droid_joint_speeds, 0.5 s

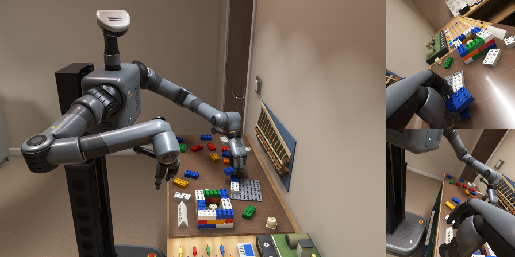R joints -36 73 37 132 120 -87 -51, 300 -333 208, -22 4 -98, 19 98 0, 42, tips 17 18 124, 26 76 124, 6 76 125, -13 40 67. L joints 46 38 -56 97 66 -54 -13, 569 -1 79, 1 -1 -100, -35 94 -1, 28, tips 16 -23 123, 25 -69 125, 6 -67 124, -13 -41 58. Torso joints 740. Base. Camera 477 -1283 825, -7 91 -40, 100 8 2

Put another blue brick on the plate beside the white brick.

[0.70, 0.21, -1.24, 0.18, -0.49, 0.69, 0.36, 0.56, 0.000, 0.000, 0.000, 0.000, 0.000, 0.000, 0.000, 0.000, 0.000, 0.000, 0.000, 0.000, 0.54, -0.84, -0.06, -1.21, 0.61, -0.21, -1.14, 0.86, 0.000, 0.000, 0.000, 0.000, 0.000, 0.000, 0.000, 0.000, 0.000, 0.000, -0.002, 0.000, 0.001, 0.000, 0.000, 0.000]
